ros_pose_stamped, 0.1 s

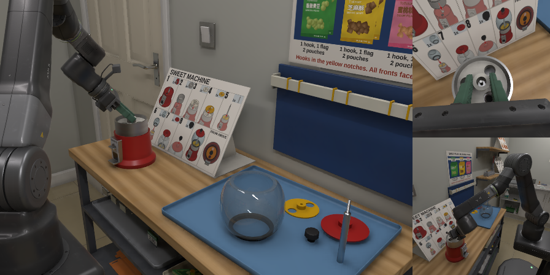R 527 361 157, 61 -26 -74, -41 -91 -1, 29. Base. Camera -74 -699 560, 61 70 -37, 75 -66 0
pose: {position: {x: 0.5271, y: 0.3614, z: 0.1572}, orientation: {x: 0.913, y: -0.196, z: 0.351, w: 0.069}}
gripper: {position: 0.0287}
base: {forward: 0.0000, left: 0.0000, turn_left: 0.000}

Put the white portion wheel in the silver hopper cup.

pose: {position: {x: 0.5272, y: 0.3616, z: 0.1533}, orientation: {x: 0.913, y: -0.196, z: 0.351, w: 0.069}}
gripper: {position: 0.0004}
base: {forward: 0.0000, left: -0.0002, turn_left: 0.000}
